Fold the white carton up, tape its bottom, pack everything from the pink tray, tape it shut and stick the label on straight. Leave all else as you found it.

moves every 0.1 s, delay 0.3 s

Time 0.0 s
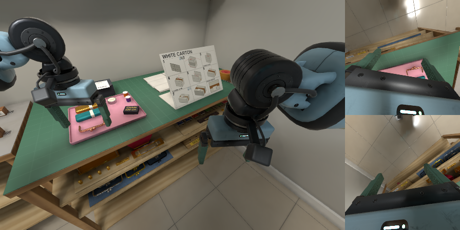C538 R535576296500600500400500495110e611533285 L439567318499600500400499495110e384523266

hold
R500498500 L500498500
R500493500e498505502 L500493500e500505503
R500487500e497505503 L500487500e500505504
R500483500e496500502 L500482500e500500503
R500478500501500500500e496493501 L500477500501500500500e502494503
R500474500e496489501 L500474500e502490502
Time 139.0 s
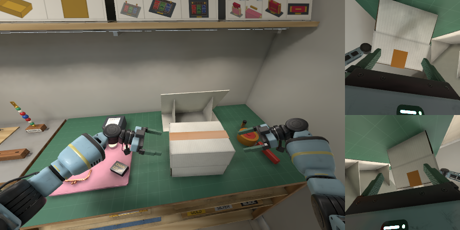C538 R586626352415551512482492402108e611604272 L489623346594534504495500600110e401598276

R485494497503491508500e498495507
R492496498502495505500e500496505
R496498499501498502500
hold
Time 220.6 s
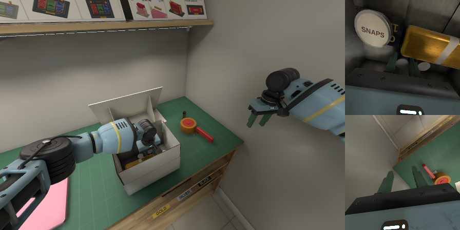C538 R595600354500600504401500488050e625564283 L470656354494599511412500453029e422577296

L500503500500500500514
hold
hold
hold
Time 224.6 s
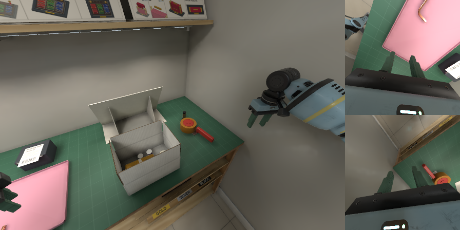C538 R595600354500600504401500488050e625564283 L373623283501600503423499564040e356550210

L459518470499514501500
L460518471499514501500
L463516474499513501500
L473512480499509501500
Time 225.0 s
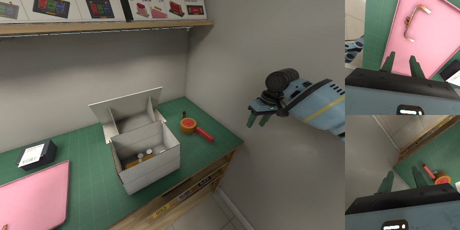C538 R595601354500600504401500488050e624565283 L355632270501600502439499580040e358550198

L483508488500506501500e501503497
L492503494
L498500498500501500500
hold
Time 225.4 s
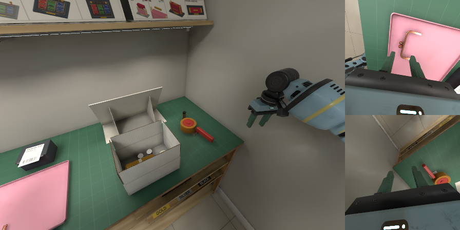C538 R595601354500600504401500488050e625564283 L341638260500600500453500589040e360548194

L500500501
L500501501
L501507500
L502516499500499500500
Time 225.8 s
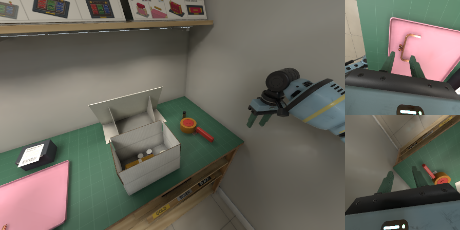C538 R595600354500600504401500488050e624564283 L340639259500600500455500589040e360549193

L502526499
L502532499500499500500
L502530500
L501524500
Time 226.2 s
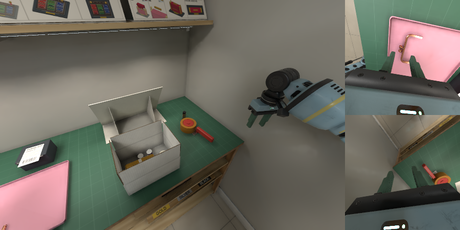C538 R595600354500600504401500488050e624564283 L340642259500600500455500589040e359549195

L500516500
L500510500
hold
hold
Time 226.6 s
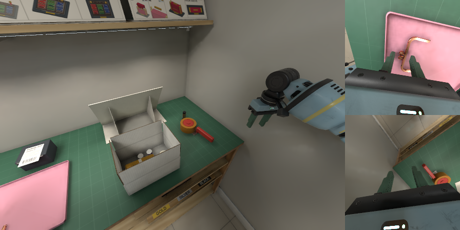C538 R595601354500600504401500488050e625564283 L341656258501600500454500589040e358551202

hold
L500500500500500500460
hold
hold
hold
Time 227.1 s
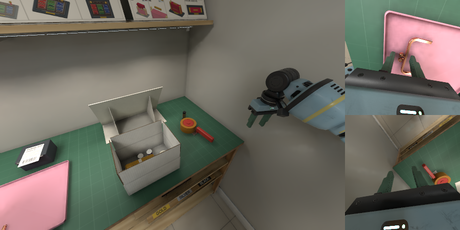C538 R595600354500600504401500488050e624564283 L341657259500600500454500589040e357551203

hold
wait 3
L500492500
L501483500
L505470503e504498483
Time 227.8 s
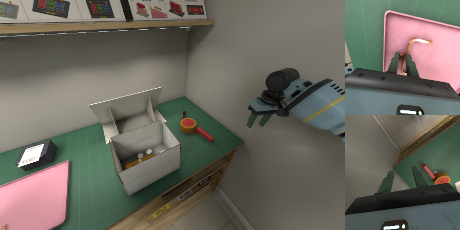C538 R595600354500600504401500488050e624564283 L341657259500600500454500589020e357551203

L512462508e505498481
L525465515
L537473522
L542477525
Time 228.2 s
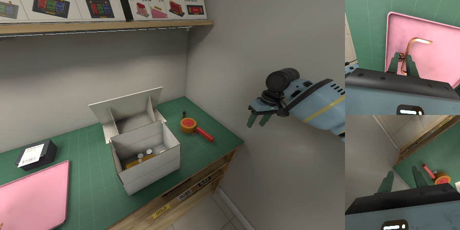C538 R595600354500600504401500488050e625564283 L342650259500600500454500589020e359550198

L543478525
L543478525
L543478525
L543477525
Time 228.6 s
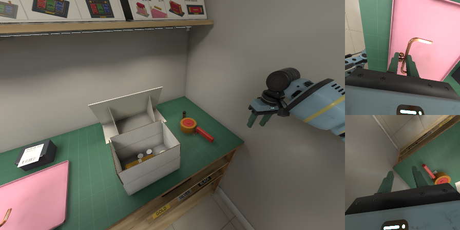C538 R595600354500600504401500488050e625564283 L354637266500600500454500589020e359549197

L542477525
L542478526
L543478526
L543477525
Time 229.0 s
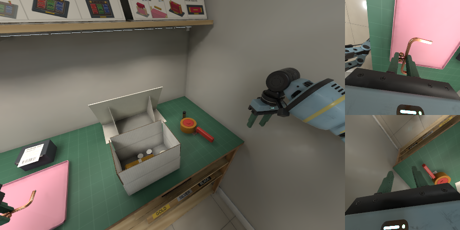C538 R595600354500600504401500488050e625564283 L375626278500600500454500589020e357550207

L542477525500499499500
L542478525e507497548
L542478525
L543478525
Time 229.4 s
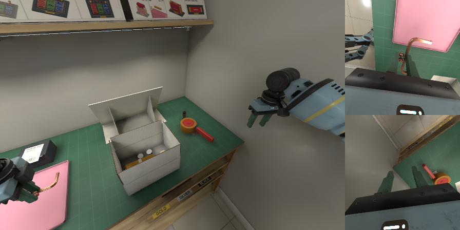C538 R595600354500600504401500488050e625564283 L391617288499600500454499589020e356552223

L544481524
L544483526
L545488527
L546494527
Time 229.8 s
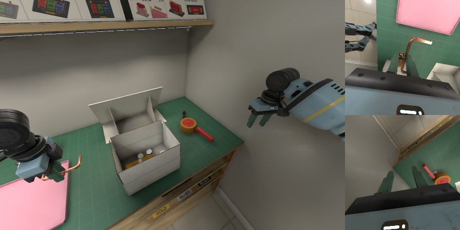C538 R595600354500600504401500488050e625564283 L412606301500600500453500588020e360551244

L547497527499500499500e532495545
L547499527
L546500528
L546501527
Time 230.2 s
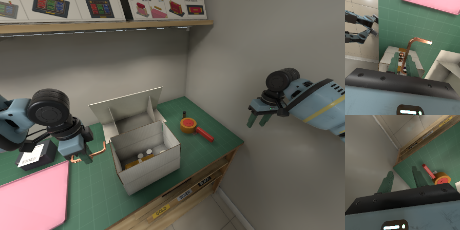C538 R595600354500600504401500488050e625564283 L432601313500600500453499588020e371549266

L546501527
L544507526e541501528
L539516523e538505522
L524532515e524515513
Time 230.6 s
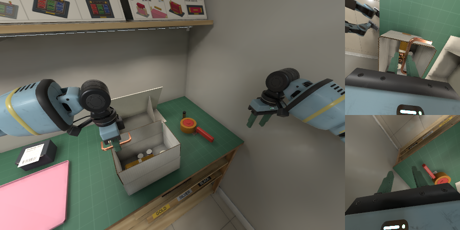C538 R595601354500600504401500488050e624564283 L453601325500600499453501588020e388548284

L509547506e509523504
L500555501e502527500
L498554500e502526498
L499555500e504527498
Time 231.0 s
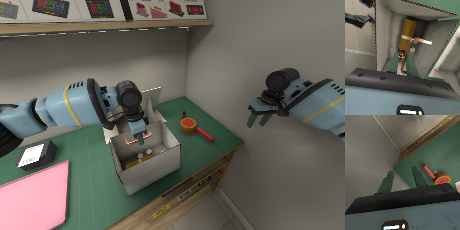C538 R595600354500600504401500488050e624564283 L469608335500600500453500588020e403551294

L500552500
L500540499
L500525499
L499513500
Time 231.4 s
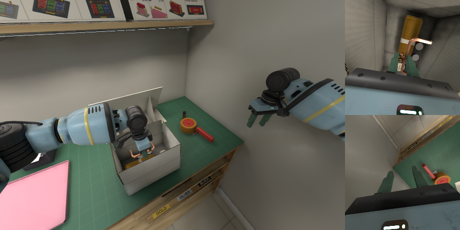C538 R595600354500600504401500488050e625564283 L469632335500600500453500588020e406563294

L499507500
L500503500
hold
hold
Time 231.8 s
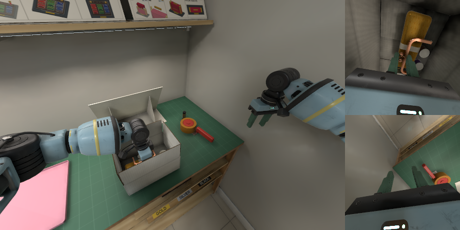C538 R595600354500600504401500488050e625564283 L469645335500600500453500588020e408570293

hold
R496502506500502500500 L500501500500500500514
R493503513500504500500 L500499500
R491504515500504500500 L500493500
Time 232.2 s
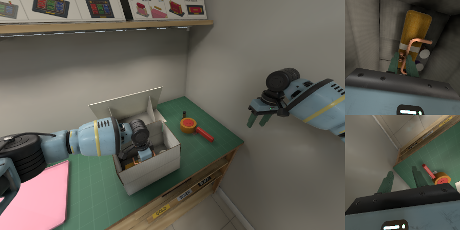C538 R595600354500600504401500488050e625564283 L469646335500600500453500588020e408570293

R492503514500504500500 L500482500
R495502508 L500468500
L500455500e493475502
L500448500e494471502
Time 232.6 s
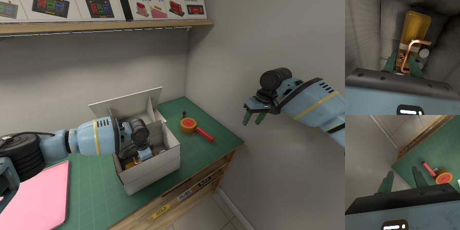C538 R592602359500600503400500493050e621565287 L469643335500600500453500588034e407570293

L500446499e495472501
L500446500e497473501
L502448501500499500500e500474501
L511456503501494499500
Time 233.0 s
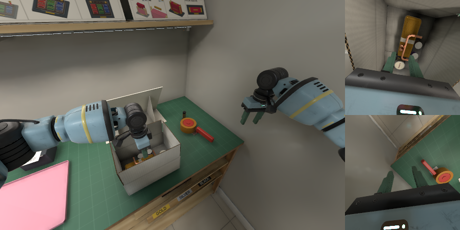C538 R591602360500600503400500494050e619565289 L469623335500600500453500588034e405560294

L521467505502489498500
L528484506503485498500
L532496508503482498500
L532501508503482498500
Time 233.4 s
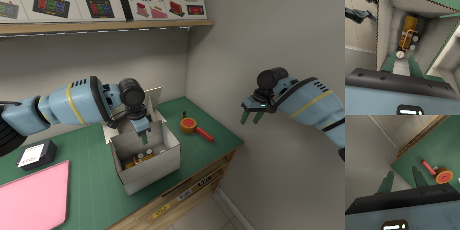C538 R591602361500600503400500494050e619565289 L471604336501600502449499586034e405549295

L532501508504482498497
L532501508505482498497e526498507
L532502508504482497500e527497506
L532502508504482497500
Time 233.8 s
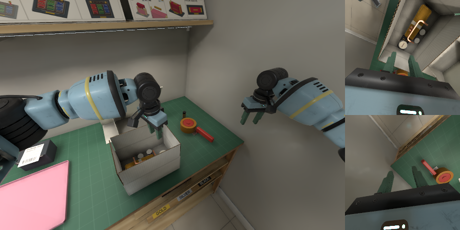C538 R591602360500600503400500494050e619565289 L486600339503600508427497568034e415548299

L532501508504482497500
L531502508504482498500
L531501508504482498500
L531501508504482498500
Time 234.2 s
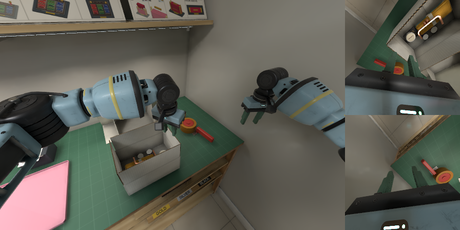C538 R591602361500600503400500494050e619565289 L499600343503599514412496548031e427547301

L531502508505482498500
L530502508505482498500
L528501507504484497500
L521501505503488498500
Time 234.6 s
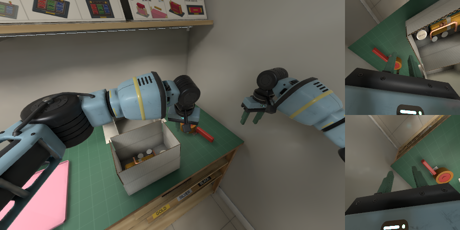C538 R591602360500600503400500494050e619565289 L514601347501598522402497518031e442548302

L513501503502493499500
L506500501501497499500
Le501496500
L500500500500500500500
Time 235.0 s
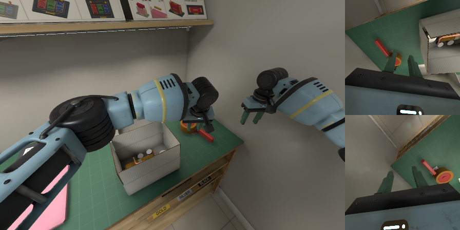C538 R591602360500600503400500494050e619565289 L525602349498596527400500496031e456549301

hold
hold
B500500501
B499504507
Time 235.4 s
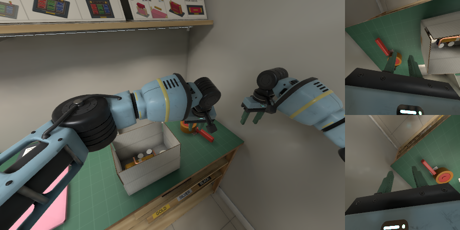C538 R591602360500600503400500494050e619565289 L526602350499596528400500494031e458548300

B496510520
B493517534
B490523545
B488528554
B487531560
